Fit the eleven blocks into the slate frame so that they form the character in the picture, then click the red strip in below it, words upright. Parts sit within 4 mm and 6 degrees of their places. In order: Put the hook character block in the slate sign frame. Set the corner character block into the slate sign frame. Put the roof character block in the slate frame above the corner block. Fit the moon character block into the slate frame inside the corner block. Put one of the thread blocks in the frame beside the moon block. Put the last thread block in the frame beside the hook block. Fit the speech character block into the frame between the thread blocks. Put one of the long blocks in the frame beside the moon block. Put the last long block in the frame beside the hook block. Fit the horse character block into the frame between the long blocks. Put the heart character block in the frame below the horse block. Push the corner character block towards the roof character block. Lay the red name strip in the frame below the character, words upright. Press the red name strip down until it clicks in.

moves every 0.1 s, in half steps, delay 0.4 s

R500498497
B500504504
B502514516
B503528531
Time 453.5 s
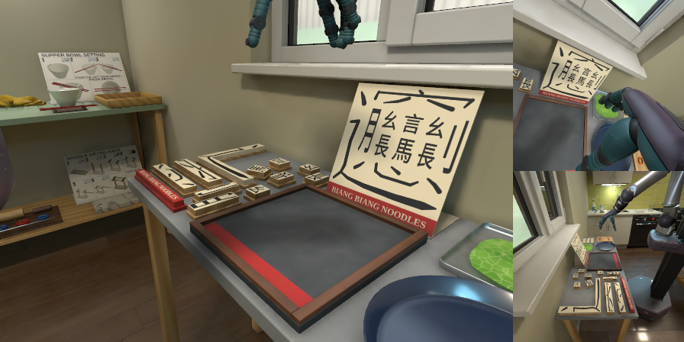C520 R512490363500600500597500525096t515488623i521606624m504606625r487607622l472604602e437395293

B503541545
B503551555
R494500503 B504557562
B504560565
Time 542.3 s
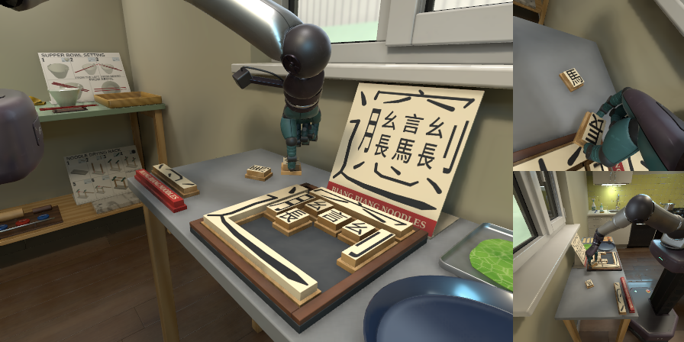C520 R516546403501600499495501600029t515516624i515575625m506545563r490543556l478542551e454451405

R513500413499398503500e557518452
R514500415499398503500e549508453
R516498414500398500500e537512466
R516498414500398500500e524518480
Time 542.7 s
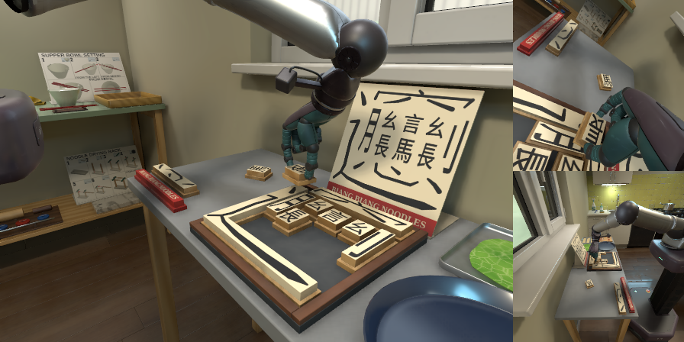C520 R518546389501600500442500581029t515516624i515575625m506545563r490543556l478542551e466457398

R514498415500398500500
R514500415498398501500
R515504416498398501500
R513510417498400501500e483524525
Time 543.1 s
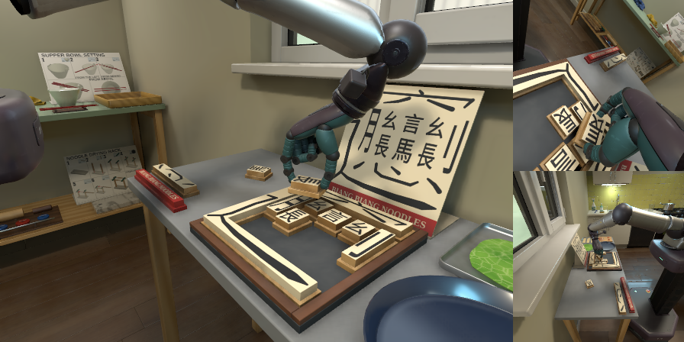C520 R521546375500600500407500538029t515516624i515575625m506545563r490543556l478542551e472459392

R512518424498406501500e479530531
R509526432498418501500
R508530450498438501500
R505526467499460498500
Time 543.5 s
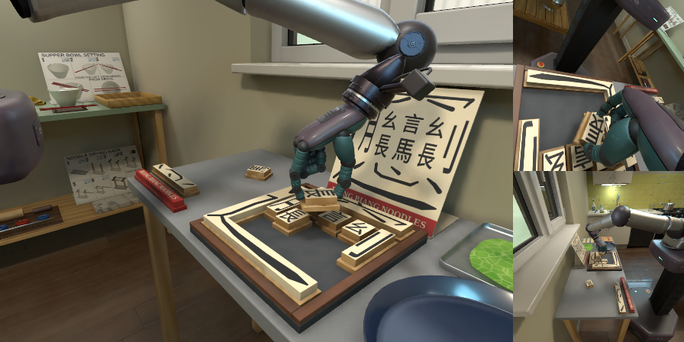C520 R523547362500600501402500483029t515516624i515575625m506545563r490543556l478542551e472462394

R503518483
hold
hold
Rt502513498
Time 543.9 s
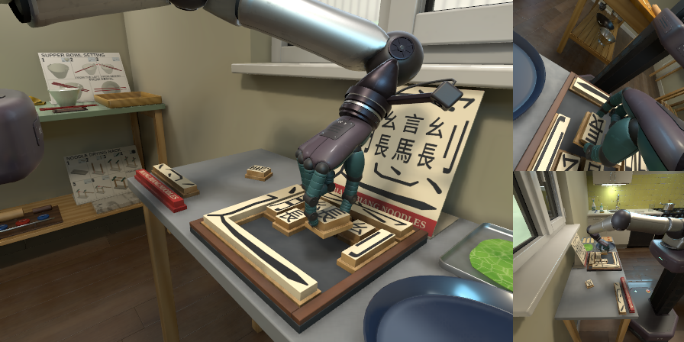C520 R524551352499600501417500444029t515516624i515575625m506545563r490543556l478542551e469466397

hold
hold
R495506498
R493514499
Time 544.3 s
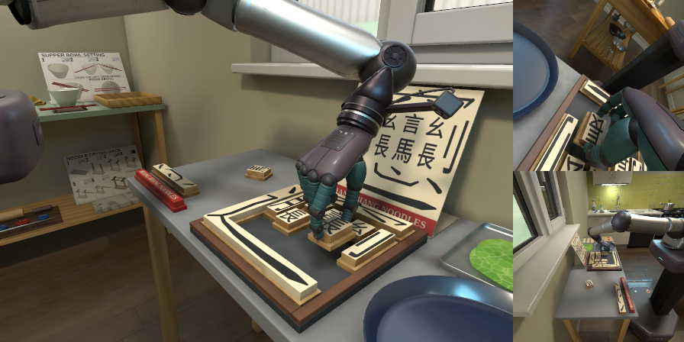C520 R525552350500600500421500439029t515516624i515575625m506545563r490543556l478542551e469466398

R493526499
R496532500
R499532498
R504526498
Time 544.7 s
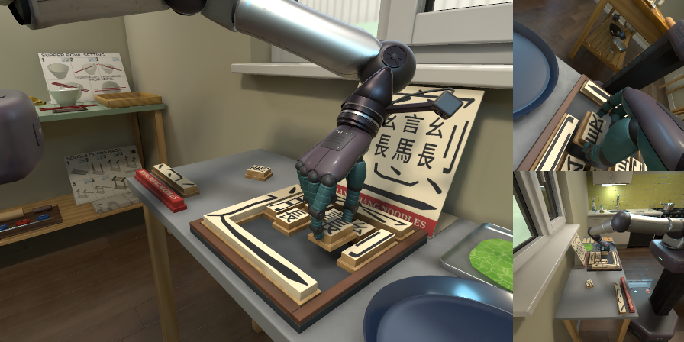C520 R525553350500600500421500439029t516516624i515575625m506545563r490543556l478542551e469467398

R510516502
R514506507500500500500
R514502507
R512500508
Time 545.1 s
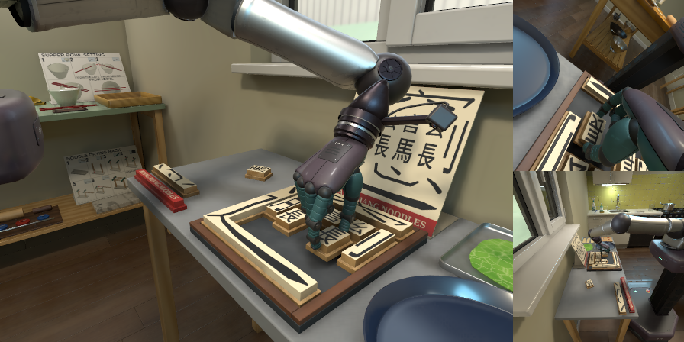C520 R524558350500600500421500439029t516516624i515575625m506545563r490543556l478542551e470469398

hold
hold
hold
hold
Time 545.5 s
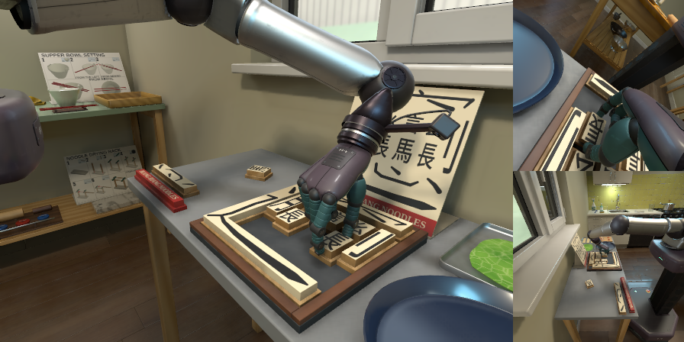C520 R526559351500600500421500439029t516516624i515575625m506545563r490543556l478542551e471471397

Rt500510499i500489498
Rt500503500i500496500
Rt500499500i500501500
Rt501497500i501503500
Rt501496500i501504500
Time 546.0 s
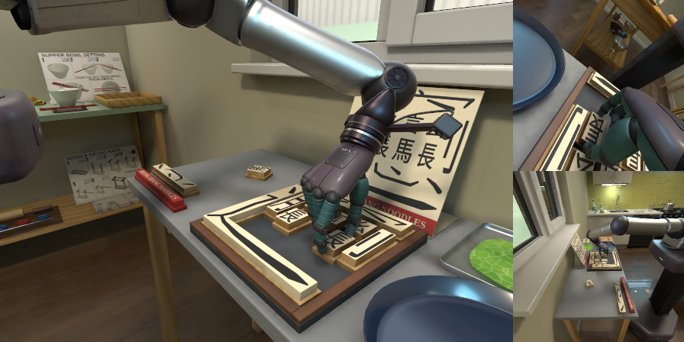C520 R527559352500600500421500439029t516517624i515576625m506545563r490543556l478542551e471471397

hold
Rt500498500i500502500
hold
R499498498
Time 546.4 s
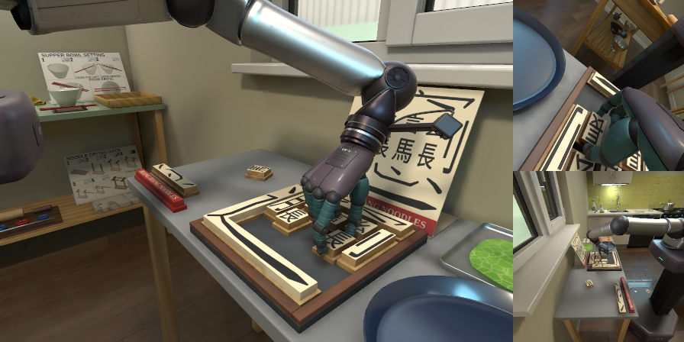C520 R527559352500600500421500439033t516514624i516579626m506545563r490543556l478542551e471471397

R500488500
R499476503500502500500t500496500i500504500m500499502r500499502l500499501
R492458517500508500500t499496500m500499506r500499504l500499504
R484446538500516500500t499497500m500498507l500499503
R473448572500528500500t499499500m500499507r500499506l501499505
